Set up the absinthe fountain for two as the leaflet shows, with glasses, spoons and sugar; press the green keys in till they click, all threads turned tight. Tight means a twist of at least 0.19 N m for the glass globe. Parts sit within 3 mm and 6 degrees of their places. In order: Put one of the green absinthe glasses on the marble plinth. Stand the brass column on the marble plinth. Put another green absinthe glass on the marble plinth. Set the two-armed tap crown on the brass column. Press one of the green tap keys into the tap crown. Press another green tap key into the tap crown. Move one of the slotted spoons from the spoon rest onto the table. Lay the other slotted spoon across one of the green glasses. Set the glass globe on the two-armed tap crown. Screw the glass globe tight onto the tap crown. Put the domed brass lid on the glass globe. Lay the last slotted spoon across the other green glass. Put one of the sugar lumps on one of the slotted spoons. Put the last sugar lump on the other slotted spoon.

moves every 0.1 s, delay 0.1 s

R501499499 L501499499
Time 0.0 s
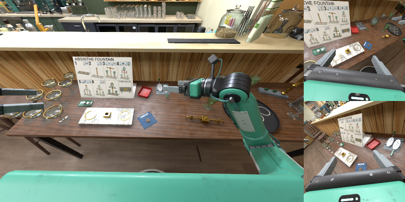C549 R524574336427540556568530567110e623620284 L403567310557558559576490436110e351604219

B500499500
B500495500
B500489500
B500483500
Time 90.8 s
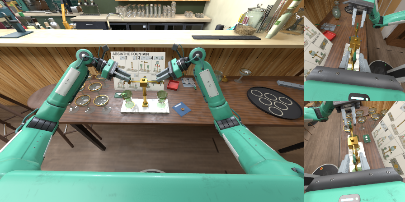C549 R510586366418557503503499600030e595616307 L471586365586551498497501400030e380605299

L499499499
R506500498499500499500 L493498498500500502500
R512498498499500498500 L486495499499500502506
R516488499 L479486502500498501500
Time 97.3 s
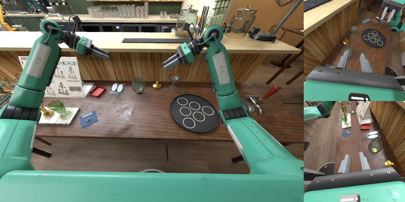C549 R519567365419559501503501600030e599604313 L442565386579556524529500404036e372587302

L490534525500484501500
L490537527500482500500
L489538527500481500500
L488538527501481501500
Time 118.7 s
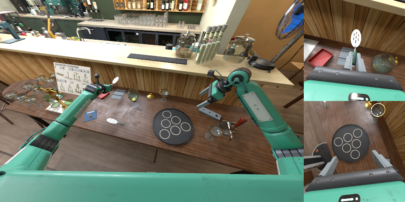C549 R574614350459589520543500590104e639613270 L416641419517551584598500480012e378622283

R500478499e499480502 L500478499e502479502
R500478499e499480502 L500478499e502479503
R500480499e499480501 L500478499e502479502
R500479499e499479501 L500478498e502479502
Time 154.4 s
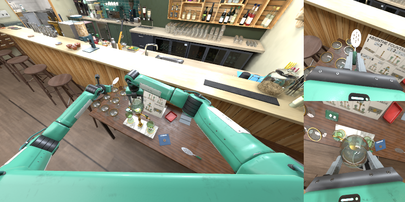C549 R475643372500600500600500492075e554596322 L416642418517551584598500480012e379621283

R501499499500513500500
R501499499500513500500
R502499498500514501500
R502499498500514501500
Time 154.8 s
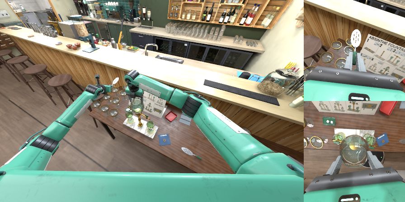C549 R475643372500600500596500472075e553597322 L416642418517551584598500480012e379621283

R501499499500513500500
R500499499500513500500
R501499499500513500500
R501499498500513501500
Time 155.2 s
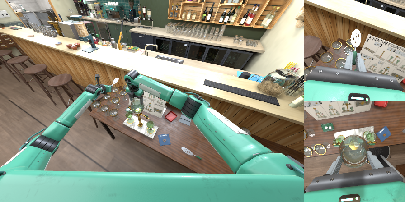C549 R475643372500600500588500453075e553598322 L416642418517551584598500480012e379621283

R501499498500513501500
R501499499501510501500
R501499499501507500500
R501499499501505500500
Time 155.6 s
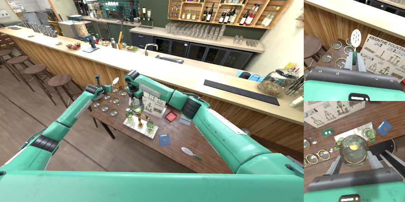C549 R475643372500600500579500439075e553599321 L416642418517551584598500480012e379621283

R501499499501505501500
R501499499500506501500
R501499499500505501500
R502499498500498500500
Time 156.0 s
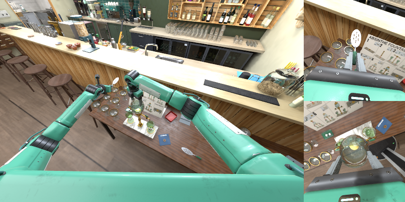C549 R475643372500600500575500433075e553599321 L416642418517551584598500480012e379621283

hold
hold
R501499499
hold
R501499498500499500500
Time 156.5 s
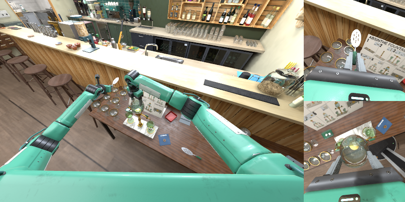C549 R475643372500600500576500435075e553599321 L416642418517551584598500480012e379621283

R501499498500497500500
R501499499500495500500
R501499499500494500500
R501499498500495500500
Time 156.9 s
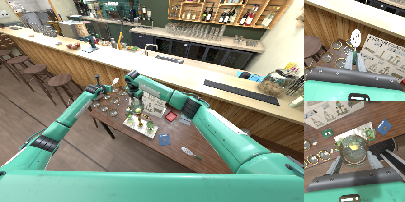C549 R475643372500600500579500439075e553598321 L416642418517551584598500480012e379621283

hold
R502499499
hold
hold
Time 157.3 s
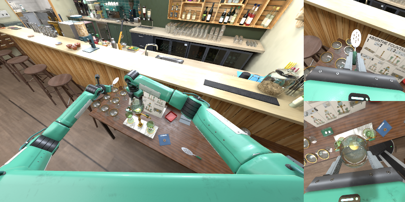C549 R475643372500600500581500441075e553598321 L416642418517551584598500480012e379621283

hold
R501499498500500500529
hold
hold
hold
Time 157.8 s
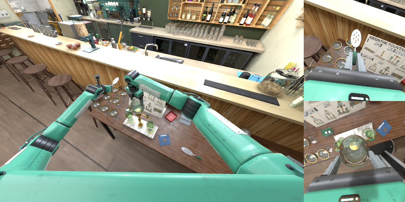C549 R475643371500600500581500441096e553598321 L416642418517551584598500480012e379621283

hold
hold
R501493499
R501483499
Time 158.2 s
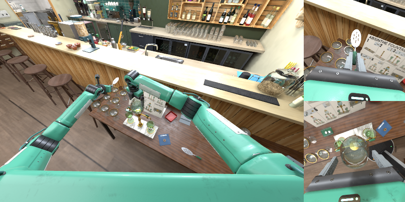C549 R475643371500600500581500441104e553598321 L416642418517551584598500480012e379621283

R504475498501500500460
R509473498501499500460
R518479497500499500460
R530490497500498500477
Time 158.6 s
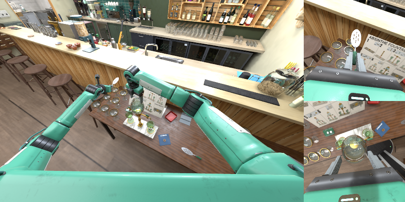C549 R476634371500600501581500442069e555595323 L416642418517551584598500480012e379621283

R540502497500497500500
R546510496501497499500
R547513496501497499500
R548515497502497499500e539513490
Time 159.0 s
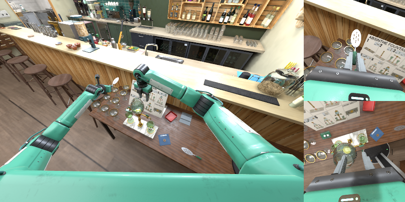C549 R492634370501600502583500444046e570597322 L416642418517551584598500480012e379621283

R547516498502497498500
R546517498503497498500
R546517498504497498500
R547518498504497498500
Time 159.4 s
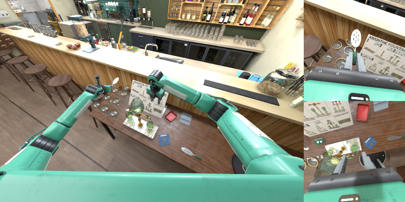C549 R512642370503600506586500448046e588602317 L416643418517551584598500480012e379621283

R548518499504498497500
R546518498505498497500
R547518498507498497500
R548517497508499496500
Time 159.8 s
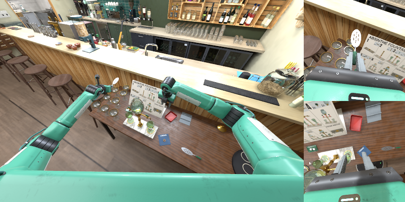C549 R532650369507599513588500452046e605604310 L416643418517551584598500480012e378621283

R549516495508499495500
R549513494509499495500
R548511493510500495500
R547508491510500495500
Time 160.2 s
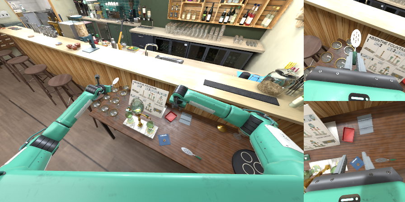C549 R553657368513596525589500453046e621604299 L416643418517551584598500480012e378621283

R542505490510500495500
R535502491509500495500
R524500493506500497500
hold
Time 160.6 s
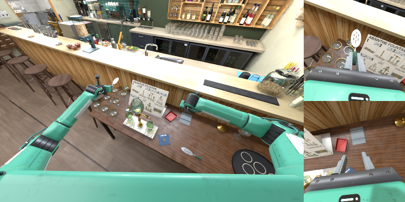C549 R571660364520590539589500454046e634602287 L416642418517551584598500480012e378621283

hold
R499499500
R500499499
hold
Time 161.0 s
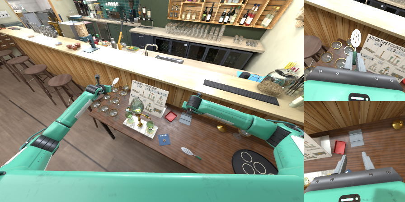C549 R574660364521589541589500454046e636602285 L416643419517551584598500480012e378621283

hold
R500499498
hold
hold
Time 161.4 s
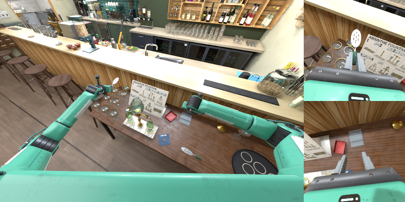C549 R574660364521589541589500454046e636602285 L416643419517551584598500480012e378621283

hold
R500503499e499504502 L500503499e502504503
R500510499e499511502 L500509498e502511503
R500517499e498518502 L501517498e502518502
R500523499e498522501 L501522499e503521502
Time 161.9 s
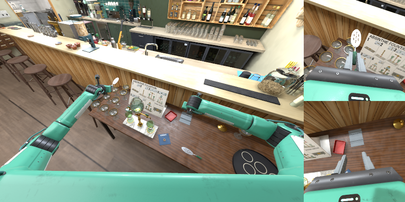C549 R574660364521589541589500454046e636601285 L416643418517551584598500480012e378620283

R500524499e498523501 L500524499e503521502
R500521499e498521501 L500521499e502520502
R500518498e499520502 L500518498e502520502
R501517498e499520502 L500516498e502520503
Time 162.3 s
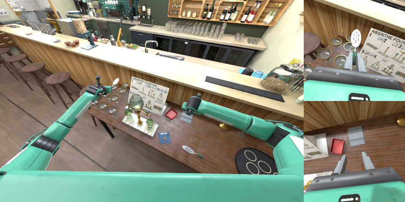C549 R574662364521589541589500454046e636601285 L416644418517551584598500480012e379621283

R501518499e499521501 L500518499e502520503
R500519499e498521502 L500519499e502520503
R500520499e498521502 L500519499e502520502
R500519499e499520502 L500519499e501519502
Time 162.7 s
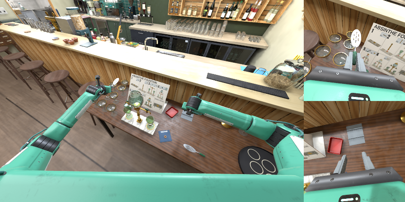C549 R574661364521589541589500454046e636601285 L416644419517551584598500480012e379621283

R500515499e499519502 L500515499e501519503
R500508499e500514502 L500508499e500514503
hold
hold
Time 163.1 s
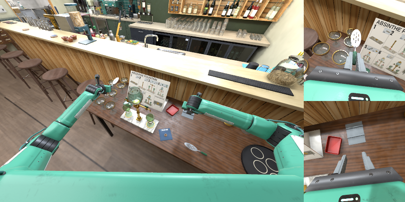C549 R574659364521589541589500454046e636601285 L416642419517551584598500481012e378621283

hold
hold
hold
R513497499
R527494499499500501500
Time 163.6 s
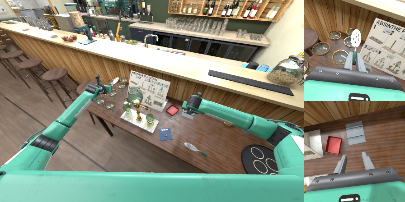C549 R574659364521589541589500454046e636601285 L416642419517551584598500480012e378621283

R538490497498499501500 L501498498
R544488495498499501500
R546487492499499501500
R546487489
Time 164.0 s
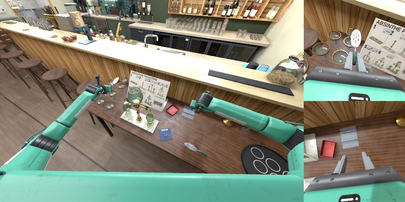C549 R589656363520590539589500454046e645595277 L416642419517551584598500480012e378621283

R546488486500499499500
R546488485501498499500e521474469
R546490485503498499500
R548492484504499498500
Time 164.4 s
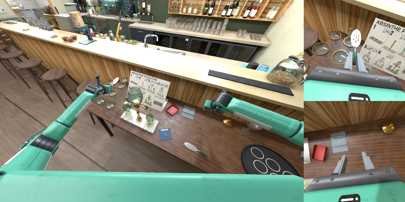C549 R609651357519590540590500456046e655585263 L416642419517551584598500480012e378621283

R548497483505499498500
R547500485506498498500
R548505487507498497500
R546510489507498496500
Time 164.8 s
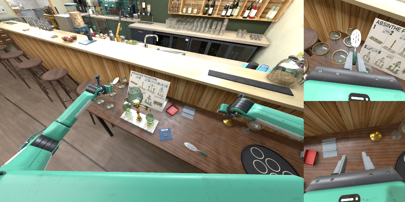C549 R630649351521586547591500459046e661574247 L416642419517551584598500480012e378621283

R544515492508498496500
R541520495509498496500
R539527499510498496500 L499499499
R534529502510498496500
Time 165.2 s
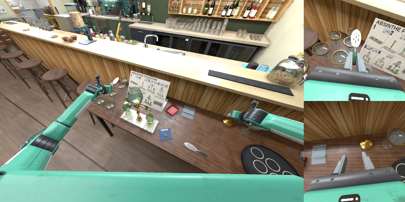C549 R650656348524578557592500461046e663569239 L416642419517551584598500480012e378621284

R521521502507499497500
R509510501
R503504501502500499500
R501504502502499499500
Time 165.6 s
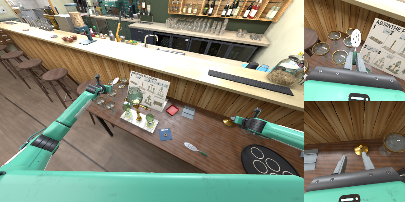C549 R660665349526572565593500464046e662572239 L416642419517551584598500480012e378621283

R500505502502499500500e498515499
R502505501502500500500e497521493
R505506498e497521489
R505504500502500499500e496521492
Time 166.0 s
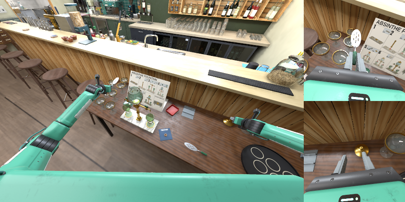C549 R661668350525570567593500464046e662577237 L416642419517551584598500480012e378621283

R503505500e496521492
R505504499502500499500e495522491
R505504500e495520492
R504505500502500499500e495518495
